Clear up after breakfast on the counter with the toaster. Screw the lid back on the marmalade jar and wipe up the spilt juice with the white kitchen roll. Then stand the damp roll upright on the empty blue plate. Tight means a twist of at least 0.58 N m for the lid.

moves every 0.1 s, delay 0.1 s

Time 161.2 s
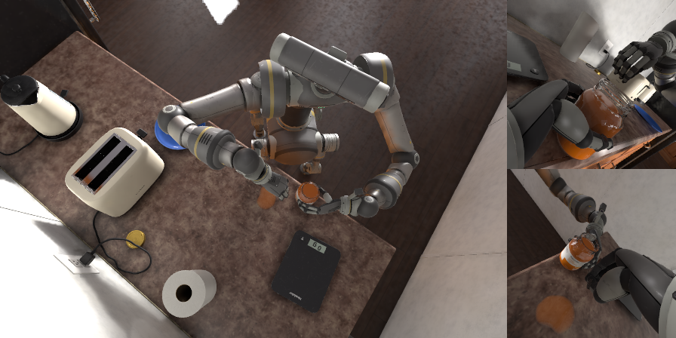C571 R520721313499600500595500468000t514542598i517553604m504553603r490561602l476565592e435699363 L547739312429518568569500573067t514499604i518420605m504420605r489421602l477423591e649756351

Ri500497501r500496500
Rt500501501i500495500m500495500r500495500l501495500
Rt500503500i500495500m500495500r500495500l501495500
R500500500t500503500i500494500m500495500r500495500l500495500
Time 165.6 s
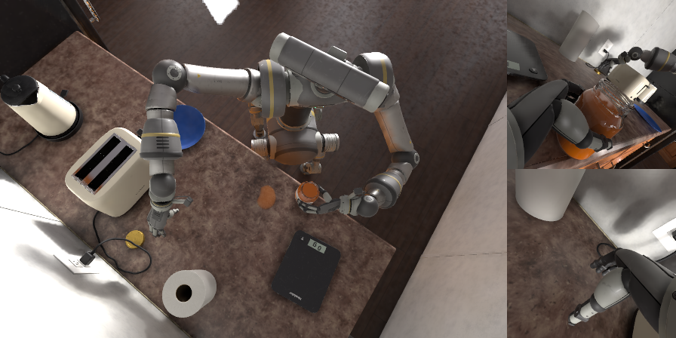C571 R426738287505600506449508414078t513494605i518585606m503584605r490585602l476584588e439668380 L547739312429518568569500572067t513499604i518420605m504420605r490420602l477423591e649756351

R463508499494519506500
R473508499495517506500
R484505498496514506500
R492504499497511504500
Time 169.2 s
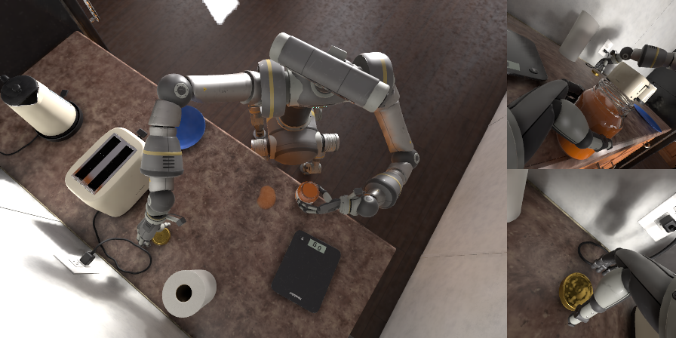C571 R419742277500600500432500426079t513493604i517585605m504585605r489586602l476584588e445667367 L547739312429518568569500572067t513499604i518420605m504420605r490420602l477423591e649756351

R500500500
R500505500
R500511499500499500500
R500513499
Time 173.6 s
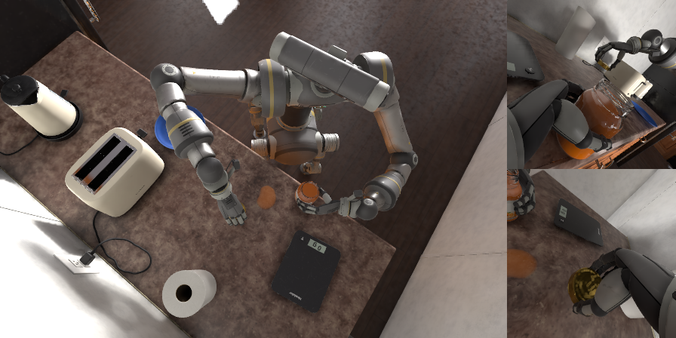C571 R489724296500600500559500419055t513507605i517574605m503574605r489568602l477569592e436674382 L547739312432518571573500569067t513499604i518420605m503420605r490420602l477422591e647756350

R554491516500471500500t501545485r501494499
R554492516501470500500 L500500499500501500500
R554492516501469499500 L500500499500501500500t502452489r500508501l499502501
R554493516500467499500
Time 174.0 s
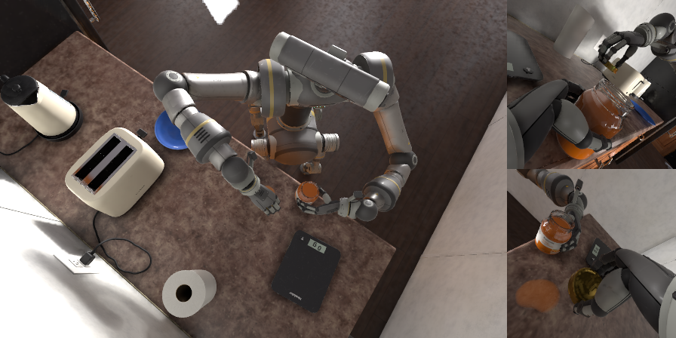C571 R512720303499600500588501453055t512506605i518574605m503574605r489568602l477569592e440671373 L547739312434518573574500567067t513499604i518420605m503420605r490420602l477422591e646756349

R553493516500464499500 L500500500500501500500
R550495515500462500500 L501500500500502500500
R545498514501461500500e528502458
R536500511501464499500e524516457 L500500499
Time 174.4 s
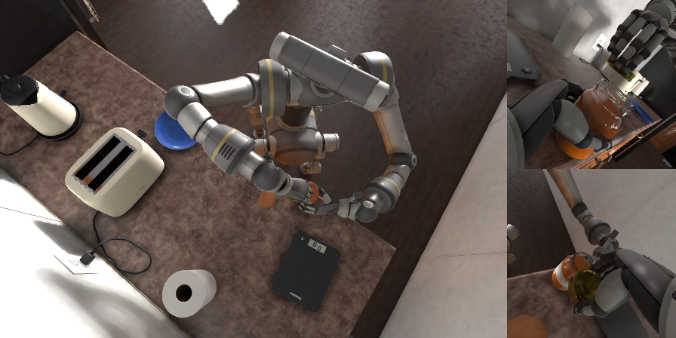C571 R534718310499600500600501506055t511506604i518574605m503574605r489569602l477569592e450667357 L547739312436518574576500566067t513499604i518420605m503420605r489420602l477422591e645756349

R526501507500468499500e519523462 L500500500500501500500e500501499
R515503505500473499500e517519471
R510503503500477500500e513517478 L500500499501501500500
R505503502500482500500e511512484 L499500500501501500500
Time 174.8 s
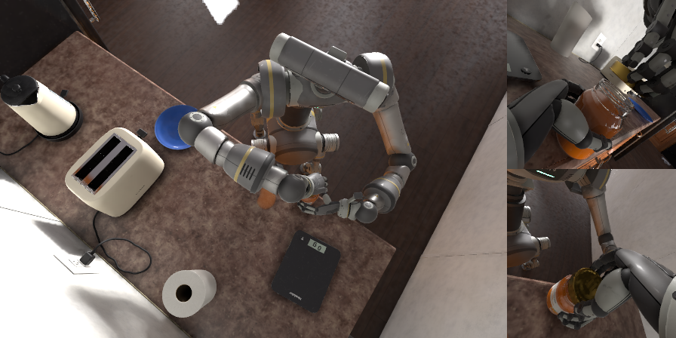C571 R544718313500600500587500549055t511506604i518574605m503574605r489569602l477569592e460674341 L547739312436518575576500565067t513499604i518420605m503420605r489420602l477422591e645756348

R502504500500487500500e508507490
R501502500500493500500 L500500500
hold
hold
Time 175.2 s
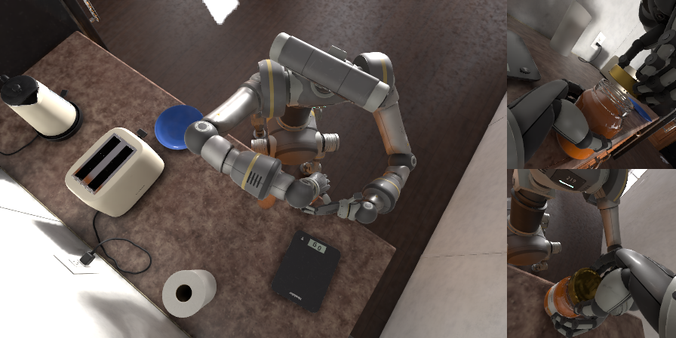C571 R546719313500600500578500563055t511506604i518574605m503574605r489569602l477569592e463678336 L547739312437518576577500564067t513499604i518420605m503420605r489420603l477422591e645756348

hold
R501506498502500500500t504545486
R502511497503500501500
R502510496
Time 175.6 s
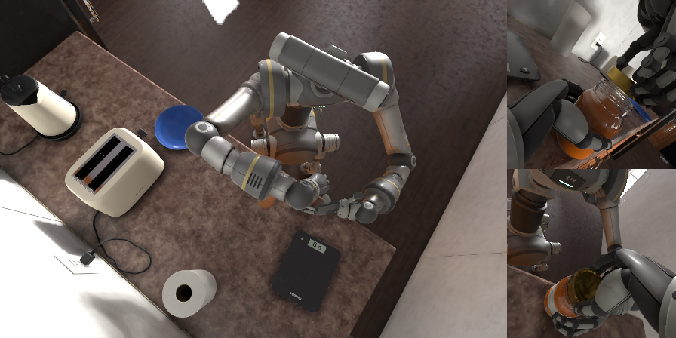C571 R546721313500600502578499563055t512506605i518574605m503574605r489568602l477569592e464678336 L547739312437518575577500564067t513499604i518420605m503420605r489420603l477422591e645756348

R501504497e501507496 Lt503452489i499528498r501507500l500503501
R501501499e500509496
R501502501e499507498
R500502502 L500500499
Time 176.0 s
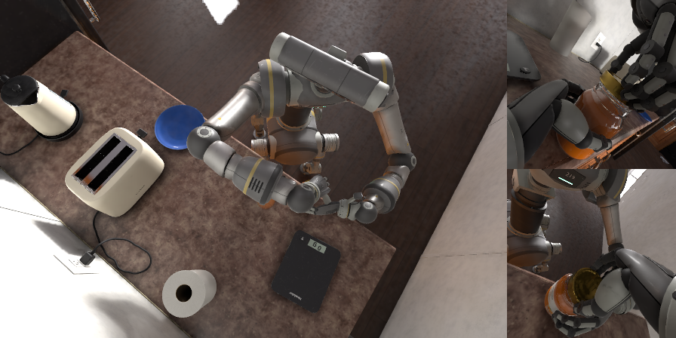C571 R546723312499600503578499563055t512506605i518574605m503574605r489568602l477569592e465681334 L547739312437518575577500564067t513499604i518420605m503420605r490420602l477422591e645756348

R498501502
R498501500
R498501499
R499503499
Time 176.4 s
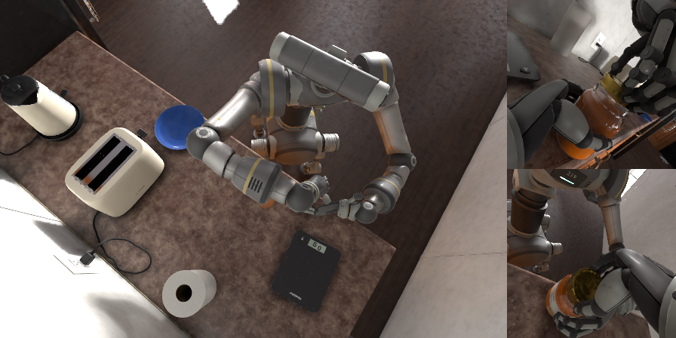C571 R546723313499600503578499563055t512506605i518574605m503574605r489568602l477569592e464682334 L547739312437518576577500564067t513499604i518420605m503420605r490420602l477422591e645756348

R500505499
R501504500
hold
hold
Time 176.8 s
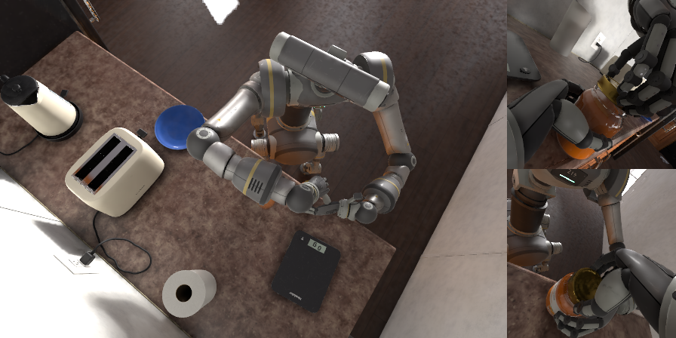C571 R546724312499600503578499563055t512506605i518574605m503574605r489568602l477569592e464682334 L547739312437518576577500564067t514499604i518420605m503419605r490420602l477422591e645756348

hold
R500502500500509500500 L501500500500498500500
R500502500500519500500 L501500500500494500500
R499502500500529500500 L501500501500491500500
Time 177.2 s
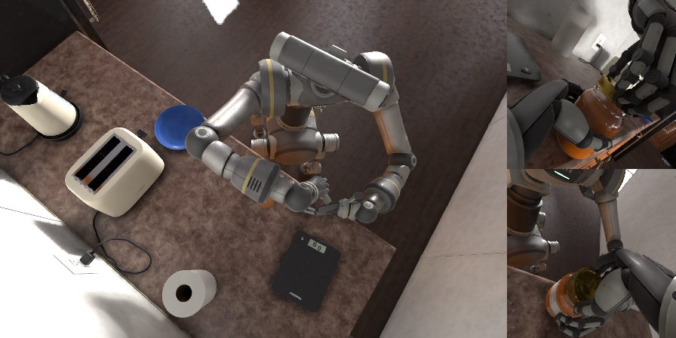C571 R546724313500600503583499556055t512506605i518574605m503574605r489568602l477569592e463682334 L547739312435518574575500566067t513499604i518420605m503419605r490420602l477422591e645756349

R499502500500537500500 L501500500501488500500
R500502500500544500500 L501500501501486500500
R500503500500548500500 L502500501500485500500
R500502501500546500500 L502500501500486500500
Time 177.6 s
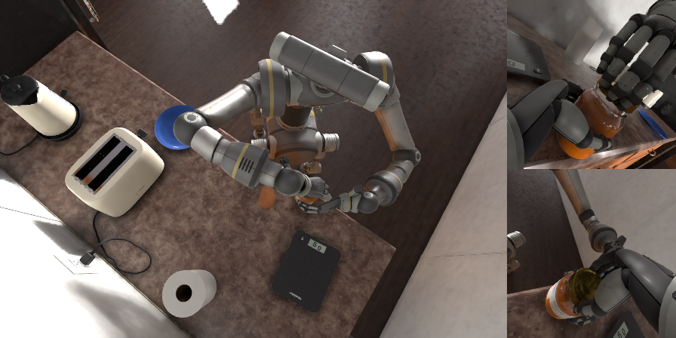C571 R546725313501600503600499502055t512506605i518574605m503574605r489568602l477569592e455678343 L547739312423517561562500579067t513499604i518420605m503419605r490420602l477422591e650756353

R500502500500543500500e499469524 L502500501501487500500
R501502500500540500500 L502500501501487500500
R500502500500538500500 L502500500500488500500
R500502500500537500500e523462516 L502500500500488499500
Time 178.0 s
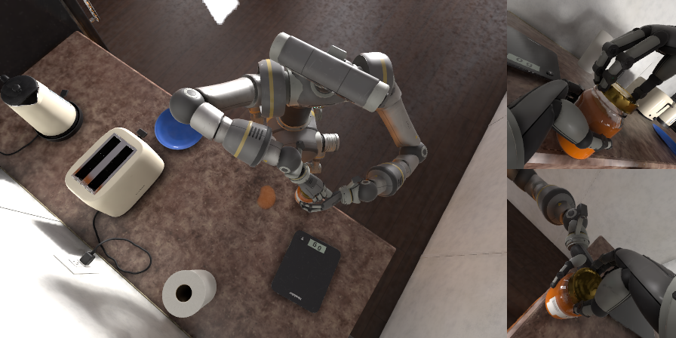C571 R547725313502600502583499444055t512506605i518574605m503574605r489568602l477569592e455664353 L547739312412517545546500589067t513499604i518420605m503419605r490420602l477422591e657755357

R500502500500537500500e519478505 L501500500501488499500e512489503
R500502499500538500500e514494491 L501500501501489500500
R500502499500540499500e514503481 L501500501500488500500
R500502499500538500500t502529495i499483499m501490499r500497500e516507476 L501500501500488500500
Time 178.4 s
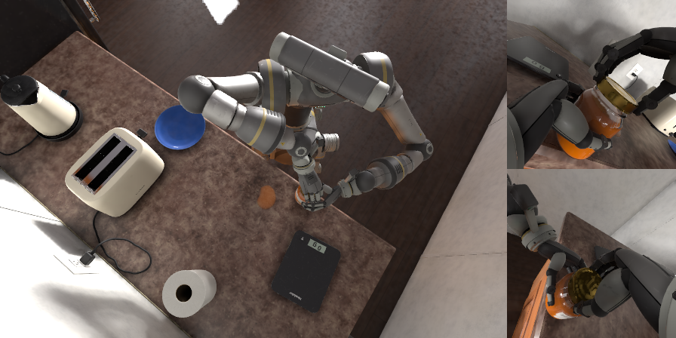C571 R547725313503600501541499409055t512506605i518574605m503574605r489568602l477569592e463654355 L547739313406518530530500595067t513499604i518420605m503419605r490420602l477422591e661752359

R500502499499531500500t500505500i500497500m500498500r500499500e516508477 L501500500501490500500
R500501498499521500500t499500500i500501500m500501500r500501500e511508482 L501500499501493501500
R499501499500511500500t499500500l500501500e504507489
R499500500t500501500i500501500m500501500r500502500l500502500 L500500500500499500500
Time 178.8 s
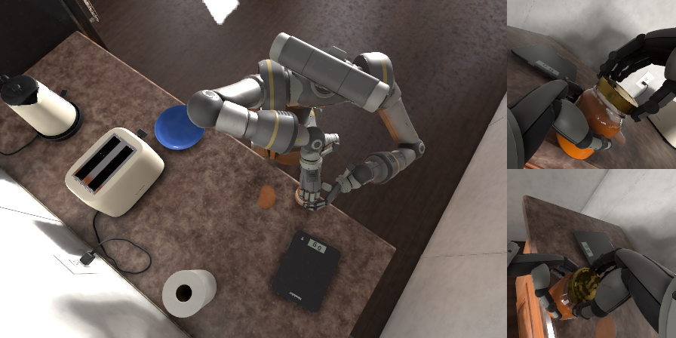C571 R547725312503600499503499400059t512503604i518575605m504575605r489569602l477569592e469657347 L547739312403517518518500598067t513499604i518420605m503419605r490420602l477422591e658760364

Rt500501500i499501500m500501500r500502500l500503500e499504497
R500499500500496500500t500497499i499504500m500504500r500504500l500505500
R500500500500487500500t500494499i499508500m500507500r500508500l501506499
R499500500500476500500t500490499i500510499m500510500r500511500l501507498
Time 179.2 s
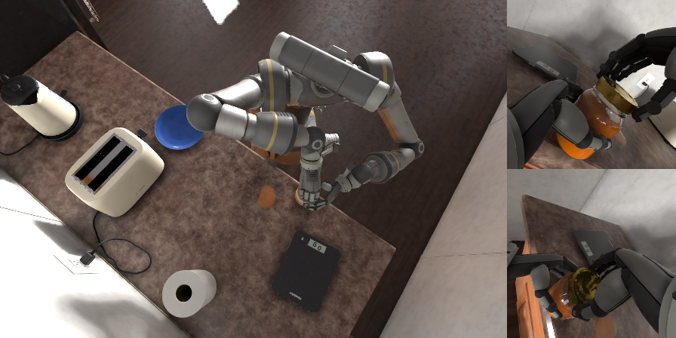C571 R547725312503600499507499400063t512502604i518578605m504578605r489572602l476574592e468659345 L547739312403518517518500598067t513499604i518420605m503419605r490420602l476422591e658760364

R499500501500464500500t500494500i500506500m500506500r500508500l500506498
R499500501500456500500t500499501i500501500m500502500e466529509 Lm501516499r500508501l501502501
R499501500500456500500i500498501m500499500l499503499
R499501499500458500500i500497500m500498500e481527501
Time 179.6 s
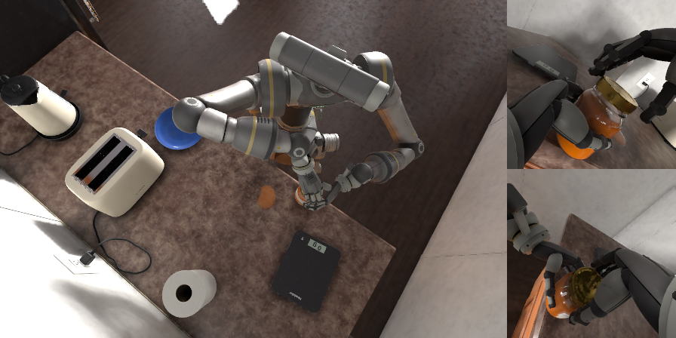C571 R547725313503600501558499418077t512495604i518585605m504585605r489581602l477581589e456668348 L547739313403518517518500598067t513499604i518420605m503419605r490420602l477422591e658760364

R500499499500459500500i500497500m500497500e487526496
R499500500500459500500i500497500m500497500e493528491 Le502497498
R499501499500457500500e499531484
R499500499499454500500e506531479 L501500499
